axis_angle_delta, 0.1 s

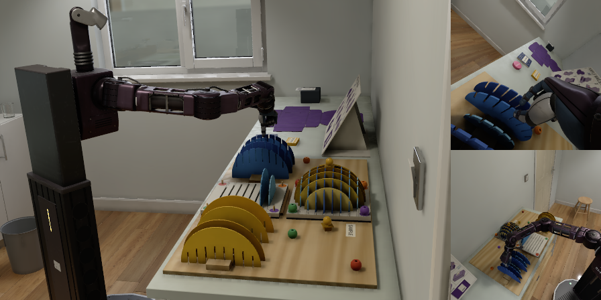R 559 -372 148, 0 0 -100, 84 54 0, 3, tips 18 27 105, 18 51 105, 5 33 54, -8 32 49, -18 32 46. Base. Camera -858 -1655 683, 65 70 -30, 72 -70 -6

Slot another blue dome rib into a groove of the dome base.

position: 0.0 0.0 -0.7; gripper: 0.3; thumb: 0.0 0.0 0.0; index: 0.0 0.0 0.0; middle: 0.0 0.0 0.0; ring: 0.0 0.0 0.0; little: 0.0 0.0 0.0
base: 0.0 0.0 0.0
